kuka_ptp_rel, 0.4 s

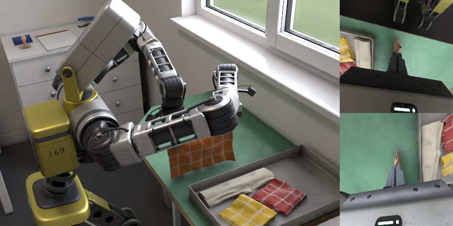R joints 110 28 -105 88 -72 85 57, 482 -114 134, 0 0 -100, 0 -100 0, 2. L joints 120 -7 -101 97 119 -74 97, 289 -114 135, 0 0 -100, 0 100 0, 2. Torso joints 300. Base. Camera -151 -1078 875, 35 79 -50, 90 -43 -5

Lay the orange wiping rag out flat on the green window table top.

R: PTP_REL {A1 -1.34, A2 -5.57, A3 -0.61, A4 -2.45, A5 -0.98, A6 -0.48, A7 2.87}
R: GRIP(0.0)
L: PTP_REL {A1 -0.30, A2 5.91, A3 -2.26, A4 7.80, A5 -2.37, A6 4.58, A7 1.09}
L: GRIP(0.0)
